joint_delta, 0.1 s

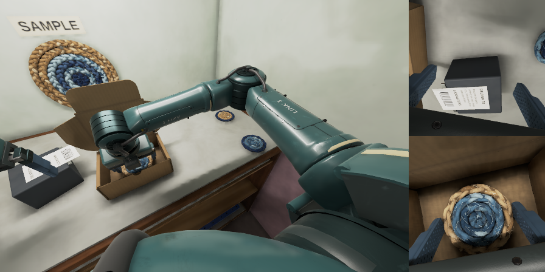R joints 95 11 -96 103 -110 84 -90, 450 36 37, 40 3 -92, 7 -100 0, 94. L joints 104 63 -85 124 -88 94 -115, 408 246 135, 26 1 -97, -6 100 -1, 108. Torso joints 240. Base. Camera 105 -37 395, 67 -33 -66, -44 -90 0

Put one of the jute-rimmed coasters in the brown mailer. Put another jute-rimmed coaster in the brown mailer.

R500500500500500500500514 B500500500
